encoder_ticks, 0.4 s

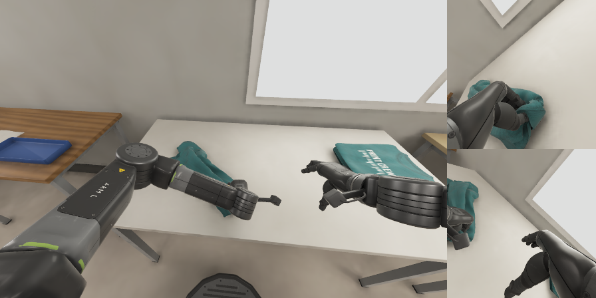R joints -33 110 22 144 38 -49 82, 373 -246 1019, 18 4 -98, 97 17 18, 96, tips 15 -12 123, 21 106 124, 4 106 125, -13 107 122, -28 104 102. L joints 76 9 -110 103 30 -86 112, 422 -34 838, 8 1 -100, -99 -8 -8, 3, tips 16 -34 125, 22 -53 126, 2 -51 126, -13 -47 122, -28 -49 109. Torso joints 332. Base. Head 5 42. Camera 82 5 1429, 73 6 -68, 9 -100 0
1675,3300,2299,3686,2481,1490,2980,96,15,-12,123,21,106,124,4,106,125,-13,107,122,-28,104,102,2915,2152,797,3218,2386,1069,3324,3,16,-34,125,22,-53,126,2,-51,126,-13,-47,122,-28,-49,109,332,0,0,2048,2104,2526

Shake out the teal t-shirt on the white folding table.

1675,3300,2299,3686,2481,1490,2980,96,15,-12,123,21,106,124,4,106,125,-13,107,122,-28,104,102,2914,2152,797,3217,2386,1071,3323,47,15,-12,124,21,-79,126,5,-76,125,-13,-80,122,-29,-78,110,332,0,0,2048,2104,2524
